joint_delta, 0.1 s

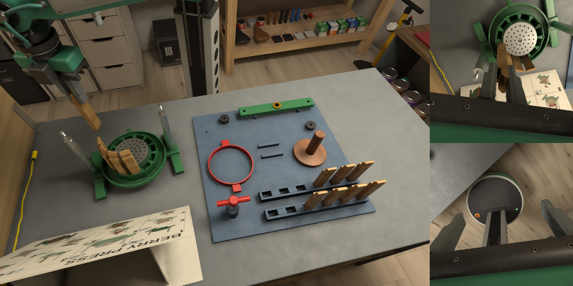R joints 93 42 -80 132 -80 97 -89, 402 -138 330, 0 0 -100, 0 -100 0, 110. L joints 101 14 -102 79 103 -84 72, 641 4 293, -1 1 -100, -15 99 1, 13. Torso joints 760. Base. Camera 923 426 684, -53 -18 -83, -30 95 -2

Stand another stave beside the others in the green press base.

L497493502494498501500494 B500500500
